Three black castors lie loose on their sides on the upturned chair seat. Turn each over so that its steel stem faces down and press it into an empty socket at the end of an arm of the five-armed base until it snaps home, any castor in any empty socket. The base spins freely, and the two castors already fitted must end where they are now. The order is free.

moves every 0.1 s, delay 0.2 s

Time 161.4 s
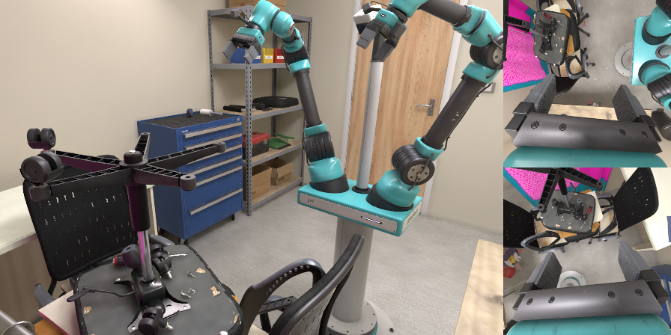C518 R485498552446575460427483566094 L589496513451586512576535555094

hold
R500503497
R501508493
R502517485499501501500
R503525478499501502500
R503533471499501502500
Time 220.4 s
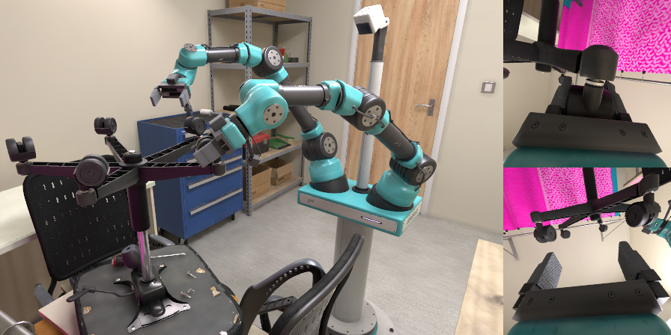C518 R427534527483545413598500481094 L467553430417553481523500403048

L502508500500500502500
R500500500 L500516500
L501518500500500501500
L499524500
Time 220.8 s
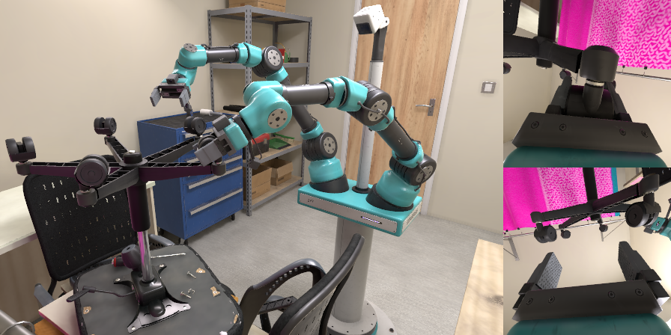C518 R427534527483545412598500481094 L467554430415549480523500403048

L498529500
L494527501500501501500
R499501499 L494526501
R499501499
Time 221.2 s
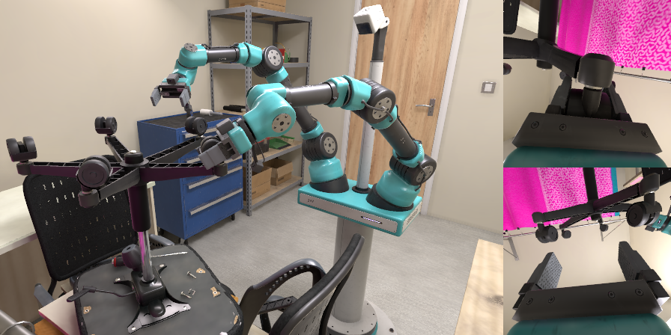C518 R427534527483545412598500481094 L469556430414548480523501403048

hold
L492522500
L492516501499500500500
L493509501499500501500
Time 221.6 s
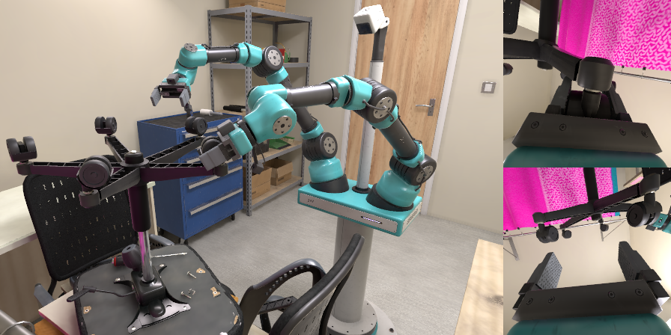C518 R427534527483545412598500481094 L469556430414547481522501403048

L494502501499500502500
L496496500499500503500
R500500500 L498495500
R500500501
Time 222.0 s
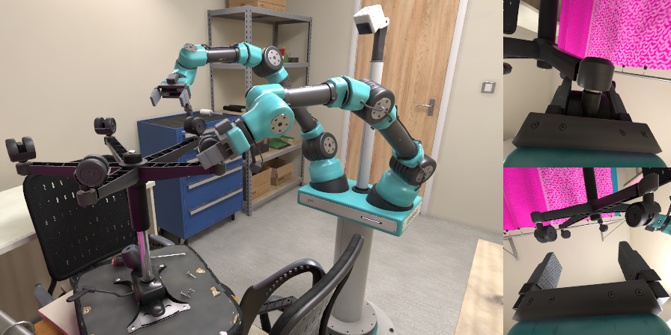C518 R427534527483545413598500481094 L468555430414547480522500403048

hold
L499495500
R501500499 L499496500499500502518
R504500497503502499500 L500497500
R508500493506504498500 L500501500
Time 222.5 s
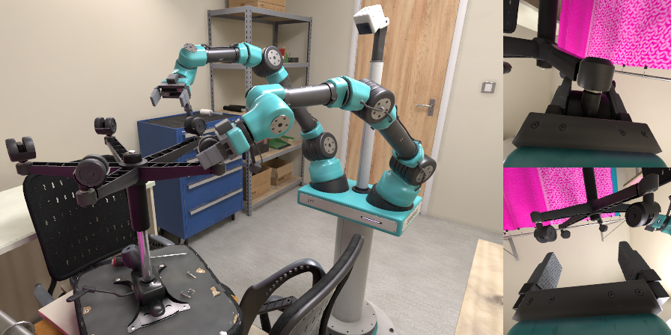C518 R427534527483545413598500481094 L468555430414546480522500403052

R514501487510505496500 L500503500
R519501483514507494500 L500501500500500501528
R521500482516509494500 L503498501
R522500482516509494500 L508495501
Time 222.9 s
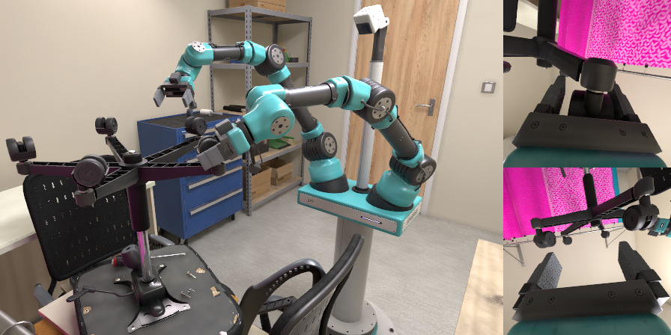C518 R433534522480558421596497473094 L468555430413545480522500403074

R523500481516509494500 L514491503
R525502480516509494500 L519487504
R527504479516509494500 L525484506
R527505477516509494500 L530482507
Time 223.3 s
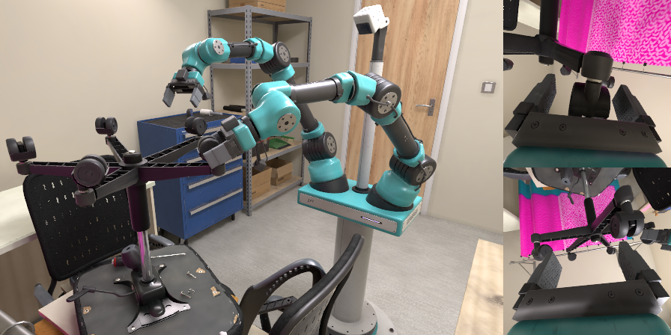C518 R443534514477577441591497459094 L473552431413545480522500403094

R527508475515508494500 L536480508
R523512477512507495485 L539481508
R515519480508504497500 L544482507501501499500
R506524482504502499500 L548484506
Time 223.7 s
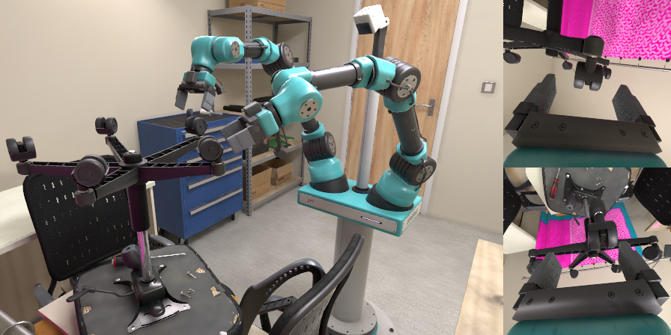C518 R454538504478590462585499448090 L488543435413545480523500403094

R500526486 L550486504
R496524490 L550489503
R496519493 L551491502
R497512495500500500460 L552492501
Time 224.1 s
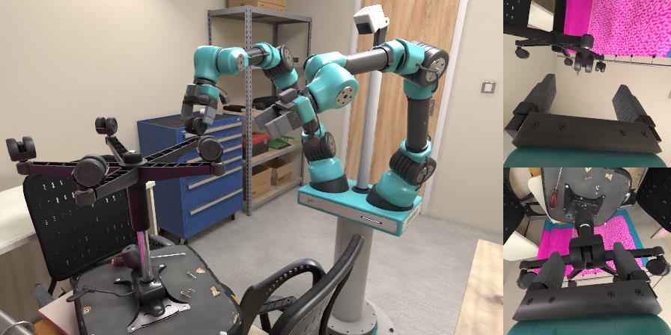C518 R455548497478591466584500446079 L510537436413545481522500402094

R499505498500500500460 L552492501500500500500
R499502499500500500460 L552492501
R500500500500500500460 L546493501
R500500500500500500460 L538495501
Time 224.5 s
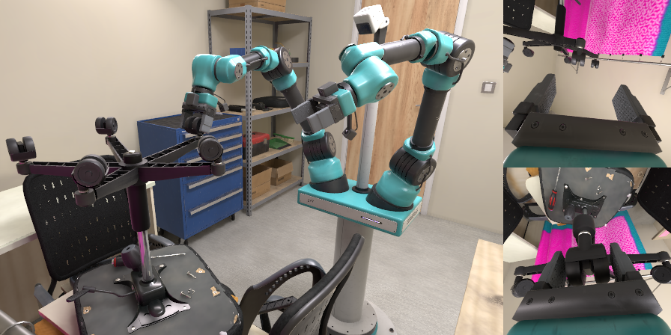C518 R454552496478591466584500446065 L530534437413545480522500402094

R500500500500500500460 L527496501
R500500500500500500490 L518498500
R500500500500500500490 L508499500
R500500500500500500490
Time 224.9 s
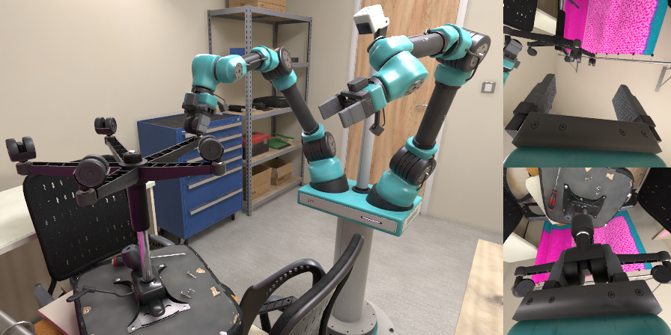C518 R454552496478591466584500446048 L546531437413545481522500402094

L500500500
L500500500500499500500
hold
L500500500
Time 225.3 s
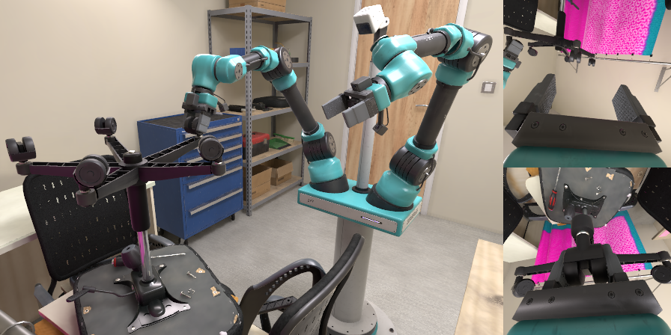C518 R454552496478591466584500446048 L546531437413545480522500403094

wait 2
R503500497
R507500494
R513500489
R517500485
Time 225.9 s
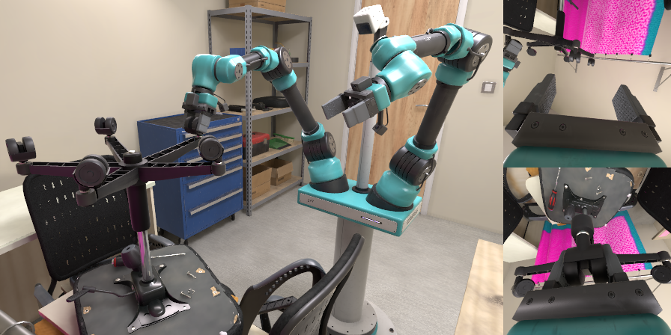C518 R455552495478591466584500446048 L546531437413545480523500403094

R519500482
R518500481
R517500480
R517500478
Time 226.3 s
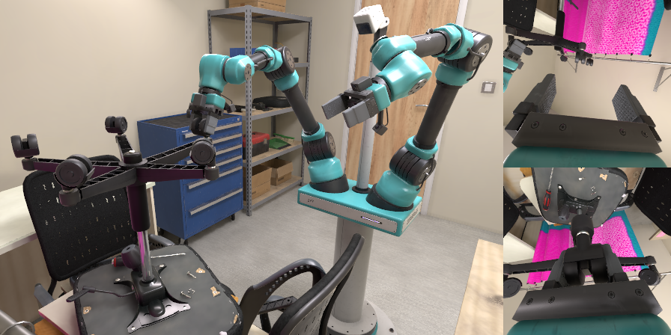C518 R462552488478591466584500446048 L546531437413545480523500403094

R515500479
R514500480
R510500485
R506500490
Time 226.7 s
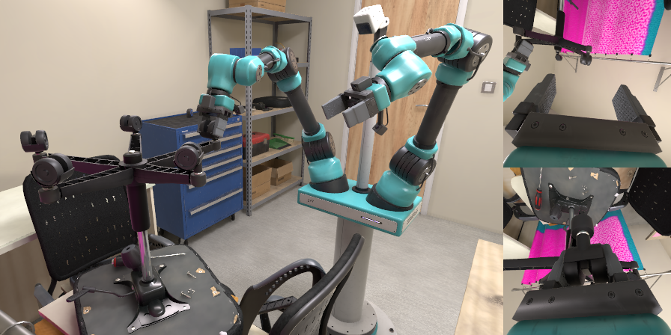C518 R469552479478591466584500446048 L546531437413545480523500403094

R503500495
R501500499500500500525
hold
hold
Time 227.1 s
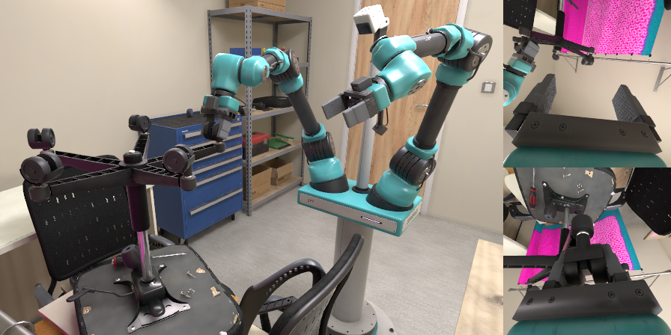C518 R471552475478591466584500446048 L546531437413545480523500403094

hold
hold
hold
hold
hold
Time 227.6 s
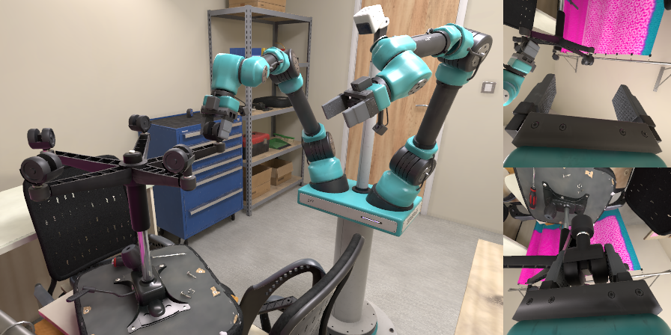C518 R471552476478591466584500446062 L546531437413545480523500403094

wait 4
R501499500500500500521
R502494502
R503487505
R505478509
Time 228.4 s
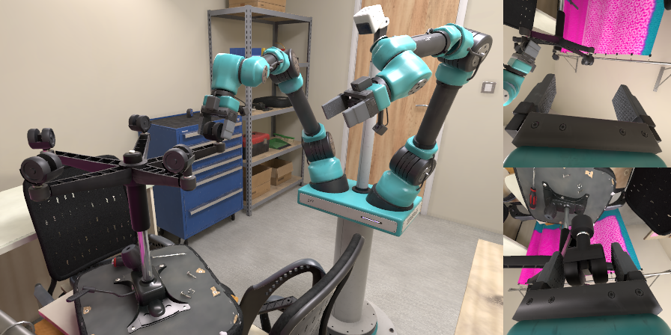C518 R472551476478591466584500446073 L546531437413545480523500403094

R508471514
R512468521
R515470528
R518474535
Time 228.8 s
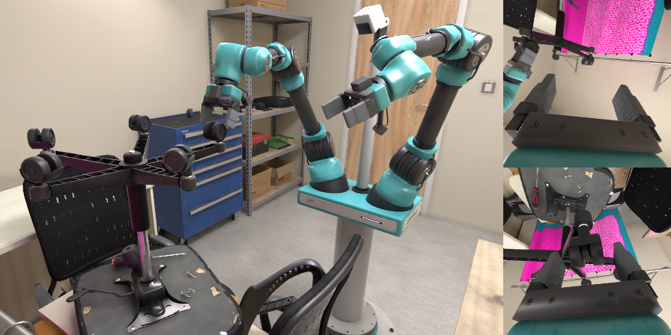C518 R474541481478591466584500446088 L546531437413545480523500403094

R519477537
R515483530
R509490519
R505495510
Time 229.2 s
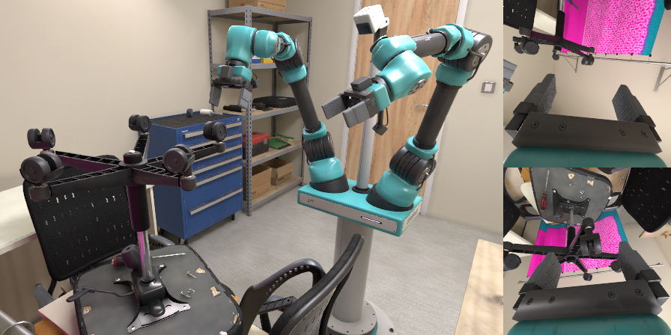C518 R482530495478591465584500446094 L546531437413545480523500403094

hold
hold
hold
hold
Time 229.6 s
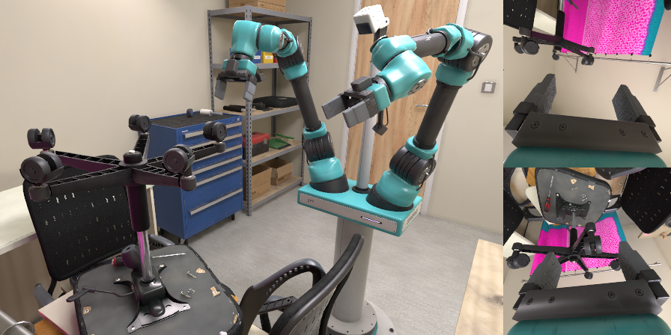C518 R484528499478591466584500446094 L546531437413545480523500403094

hold
hold
hold
hold
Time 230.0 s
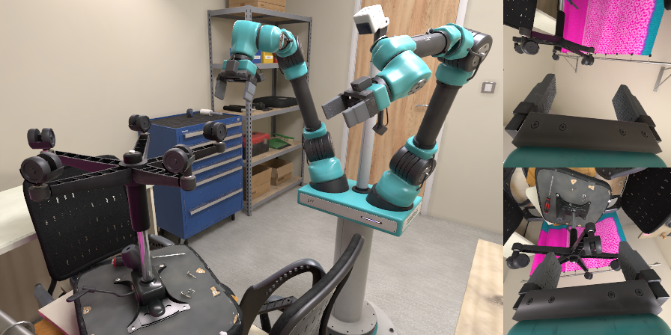C518 R484528499478591466584500446094 L546531437413545480523500403094

hold
hold
hold
hold
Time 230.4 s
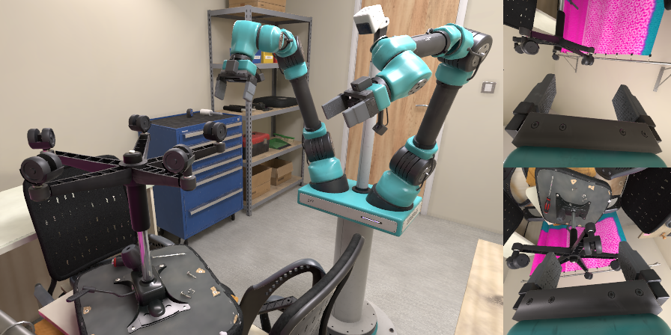C518 R484528499478591466584500446094 L546531437413545480523500403094

done
